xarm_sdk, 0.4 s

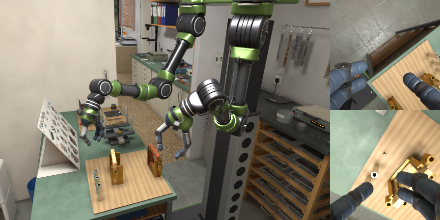R 649 3 1087, -1 -2 -100, -79 -61 2, 30, tips 0 -24 145, 12 23 146, -12 23 146. L 431 330 1184, 26 0 -97, 74 -64 20, 46, tips 0 32 145, 12 -31 147, -12 -31 147. Base. Camera 723 940 1605, -37 -85 -38, -92 39 4
right.set_servo_cartesian([649.1, 3.1, 1086.5, 179.0, -0.3, -52.3])
right.set_gripper_position(199)
right.move_thumb(0.0, -23.7, 145.4)
right.move_index(11.5, 22.9, 146.3)
right.move_middle(-11.5, 22.9, 146.1)
left.set_servo_cartesian([430.9, 329.9, 1184.3, 168.4, -9.7, 51.0])
left.set_gripper_position(308)
left.move_thumb(0.0, 31.8, 145.0)
left.move_index(11.5, -31.0, 146.7)
left.move_middle(-11.5, -30.9, 146.6)
base.move(0.0, 0.0, 0.0)

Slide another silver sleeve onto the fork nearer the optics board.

right.set_servo_cartesian([652.4, 49.6, 996.0, 179.7, -0.1, -49.8])
right.set_gripper_position(197)
right.move_thumb(0.0, -23.5, 145.4)
right.move_middle(-11.5, 22.9, 146.0)
left.set_servo_cartesian([431.0, 330.0, 1184.2, 168.4, -9.6, 51.0])
left.set_gripper_position(312)
left.move_thumb(0.0, 32.2, 144.9)
left.move_index(11.5, -31.2, 146.9)
left.move_middle(-11.5, -31.1, 146.6)
base.move(0.0, -0.1, 0.0)
